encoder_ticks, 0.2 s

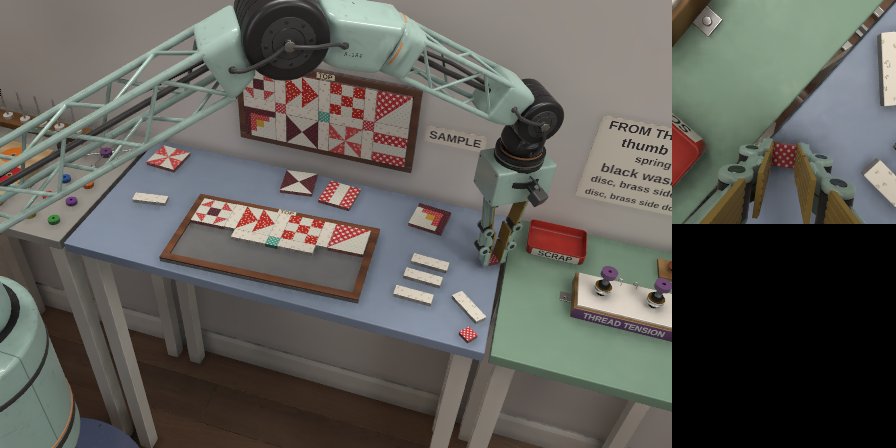R joints 58 57 62 0 61 87, 559 -851 29, 0 0 -100, -57 82 0, 24. Torso joints 57. Base. Camera -482 -810 972, 72 20 -67, 30 -95 3
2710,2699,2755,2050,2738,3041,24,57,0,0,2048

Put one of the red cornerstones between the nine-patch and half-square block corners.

2710,2698,2755,2050,2739,3041,19,57,0,0,2048
